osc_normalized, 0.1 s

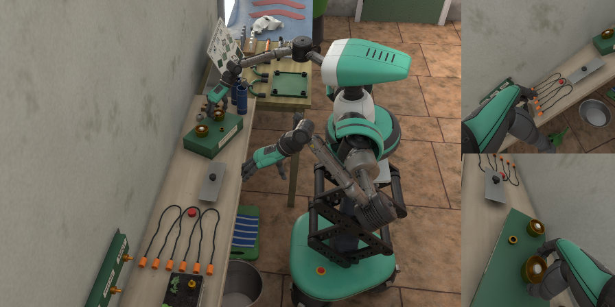R 613 -194 90, 1 -1 -100, 70 71 0, 53, tips 13 12 124, 24 79 126, 6 79 125, -9 40 60, -21 39 54. L 351 429 335, 0 0 -100, -100 1 0, 96, tips 15 12 123, 21 -106 124, 4 -106 125, -13 -107 122, -28 -104 102. Base. Camera 289 1436 1316, 12 -74 -66, -99 -15 -2

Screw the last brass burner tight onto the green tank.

[0.000, 0.000, 0.000, 0.002, -0.002, -0.254, 0.21, 0.000, 0.000, 0.000, 0.000, 0.000, 0.000, 0.000, 0.000, 0.000, 0.000, 0.000, 0.000, 0.000, 0.000, 0.000, 0.000, 0.000, 0.000, 0.000, 0.000, 0.000, -1.00, 0.000, 0.000, 0.000, 0.000, 0.000, 0.000, 0.000, 0.000, 0.000, 0.000, 0.000, 0.000, 0.000, 0.000, 0.000, 0.000, 0.000, 0.000]
